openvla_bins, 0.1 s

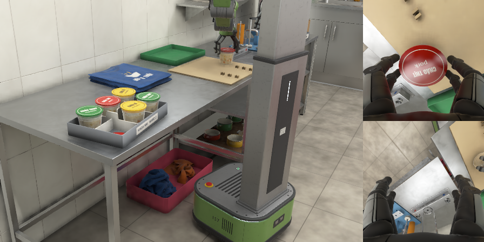R 514 -564 2300, -2 91 40, -93 12 -33, 126, tips 18 -74 147, 18 74 147, -18 74 147, -18 -74 147. L 260 -405 2235, -2 91 41, -94 13 -33, 98, tips 18 57 147, 18 -57 147, -18 -57 147, -18 57 147. Base. Camera 610, 2 -91 -40

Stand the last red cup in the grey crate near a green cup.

128 128 128 128 128 128 255 128 128 128 128 128 128 128 128 128 128 128 128 128 128 128 128 128 128 184 128 123 128 128 132 128 128 133 128 128 123 128 128 128 128
